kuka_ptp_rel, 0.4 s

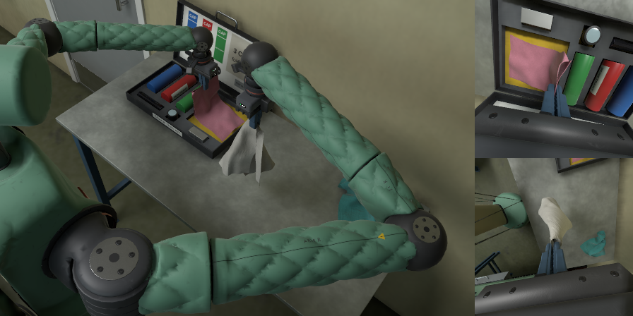R joints 86 44 -78 124 92 -100 -10, 626 -117 441, 0 -1 -100, 100 -1 0, 2. L joints 68 44 -81 84 77 -79 -140, 868 294 145, 0 -6 -100, 0 100 -6, 2. Torso joints 883. Base. Camera -34 -569 1317, 49 37 -79, 64 -77 3

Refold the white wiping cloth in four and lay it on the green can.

R: PTP_REL {A1 0.10, A2 -0.01, A3 0.07, A4 0.00, A5 0.13, A6 -0.08, A7 0.03}
R: GRIP(4.5)
L: PTP_REL {A1 1.74, A2 -3.17, A3 -3.76, A4 -0.17, A5 -3.56, A6 -2.38, A7 4.40}
L: GRIP(3.6)
SET_torso({t1 -1.5})
